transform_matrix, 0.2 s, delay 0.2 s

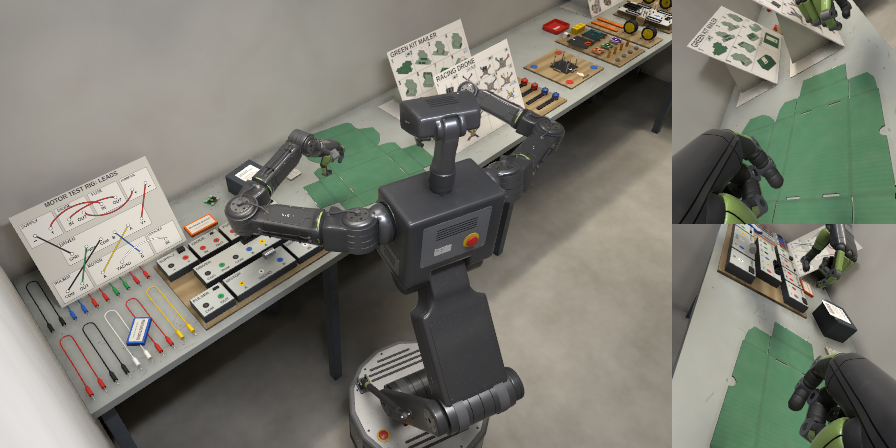R 463 -246 992, 0 19 -98, 10 98 18, 29, tips 16 16 107, 16 76 108, 6 44 75, -10 40 66, -21 39 60. L 470 102 1020, 5 -15 -99, -54 83 -15, 28, tips 16 -18 110, 15 -78 117, 6 -44 73, -10 -41 65, -21 -39 58. Base. Camera -917 671 2212, 67 -27 -69, -41 -91 -3
right matrix: -0.995 0.098 -0.002 0.463 0.096 0.978 0.185 -0.246 0.020 0.184 -0.983 0.992; gripper: 0.029; thumb: 0.016 0.016 0.107; index: 0.016 0.076 0.108; middle: 0.006 0.044 0.075; ring: -0.010 0.040 0.066; little: -0.021 0.039 0.060
left matrix: -0.840 -0.540 0.049 0.470 -0.541 0.829 -0.145 0.102 0.038 -0.149 -0.988 1.020; gripper: 0.028; thumb: 0.016 -0.018 0.110; index: 0.015 -0.078 0.117; middle: 0.006 -0.044 0.073; ring: -0.010 -0.041 0.065; little: -0.021 -0.039 0.058
base: 0.000 0.000 0.000

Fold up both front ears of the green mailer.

right matrix: -1.000 -0.018 -0.019 0.479 -0.021 0.980 0.200 -0.260 0.015 0.200 -0.980 0.949; gripper: 0.017; thumb: 0.017 0.024 0.107; index: 0.017 0.068 0.108
left matrix: -0.944 -0.329 0.034 0.463 -0.329 0.927 -0.179 0.093 0.027 -0.180 -0.983 0.974; gripper: 0.020; thumb: 0.017 -0.022 0.106; index: 0.017 -0.072 0.108; middle: 0.006 -0.044 0.075; ring: -0.010 -0.041 0.066; little: -0.021 -0.039 0.060
